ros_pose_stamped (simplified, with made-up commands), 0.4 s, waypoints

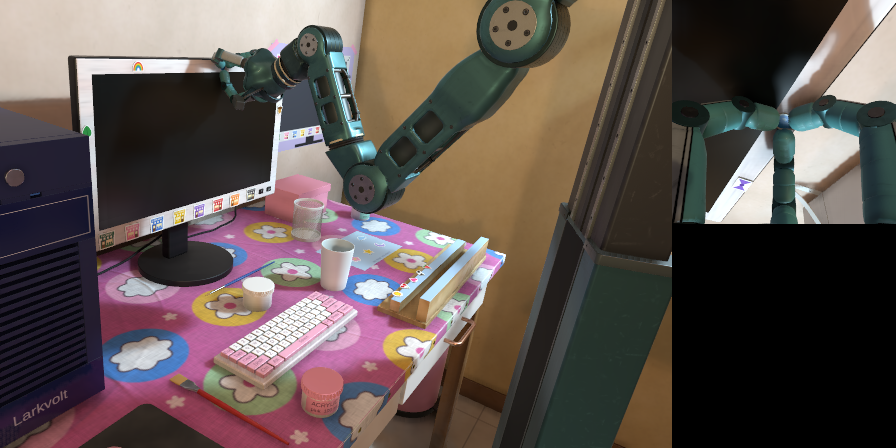R 612 -219 444, 93 -36 2, -2 1 100, 10, tips 0 -13 137, 11 7 137, -12 7 137. Base. Camera 188 798 548, 14 -92 -36, -98 -19 11
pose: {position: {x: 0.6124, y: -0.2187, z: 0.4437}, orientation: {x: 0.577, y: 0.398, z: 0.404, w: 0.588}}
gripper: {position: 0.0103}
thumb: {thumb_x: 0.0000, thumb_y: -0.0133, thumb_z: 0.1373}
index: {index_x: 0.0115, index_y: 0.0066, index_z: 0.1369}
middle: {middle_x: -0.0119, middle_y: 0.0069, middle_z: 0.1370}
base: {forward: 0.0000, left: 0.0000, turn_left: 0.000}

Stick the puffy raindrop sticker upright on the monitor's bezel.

pose: {position: {x: 0.6136, y: -0.2193, z: 0.4436}, orientation: {x: 0.578, y: 0.397, z: 0.404, w: 0.587}}
gripper: {position: 0.0096}
thumb: {thumb_x: 0.0000, thumb_y: -0.0143, thumb_z: 0.1373}
index: {index_x: 0.0115, index_y: 0.0071, index_z: 0.1369}
middle: {middle_x: -0.0119, middle_y: 0.0074, middle_z: 0.1371}
base: {forward: 0.0003, left: 0.0000, turn_left: -0.001}
